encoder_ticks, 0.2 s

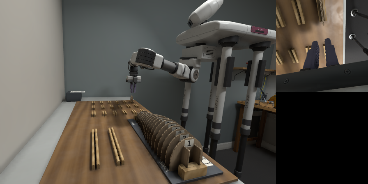R joints -20 102 86 122 77 87 -18, 540 -273 117, -1 0 -100, -99 -10 1, 14. Torso joints 615. Base. Camera 842 786 286, -31 -94 -16, -95 30 5
1823,3206,3027,3432,2928,3041,1845,14,615,0,0,2048

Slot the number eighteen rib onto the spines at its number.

1908,3196,3050,3380,2949,3030,1873,14,615,0,0,2048
